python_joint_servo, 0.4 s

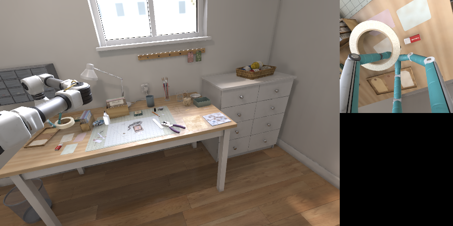R joints 98 35 -83 85 -95 94 108, 624 -113 139, 9 -1 -100, -51 86 -5, 6, tips 0 -18 197, 3 5 197, -1 5 196. Torso joints 250. Base. Camera -419 -682 617, 88 -17 -45, -23 -97 -8
arm.servo_j([1.711, 0.618, -1.456, 1.485, -1.652, 1.639, 1.889])
arm.gripper.move(0.006)
arm.move_thumb(0.000, -0.018, 0.197)
arm.move_index(0.003, 0.005, 0.197)
arm.move_middle(-0.001, 0.005, 0.196)
torso.move(0.250)
base.move(0.000, 0.000, 0.000)

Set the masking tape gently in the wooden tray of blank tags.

arm.servo_j([1.695, 0.346, -1.483, 1.206, -1.686, 1.612, 1.713])
arm.gripper.move(0.050)
arm.move_thumb(0.001, 0.029, 0.174)
arm.move_index(-0.022, -0.028, 0.175)
arm.move_middle(0.010, -0.028, 0.183)
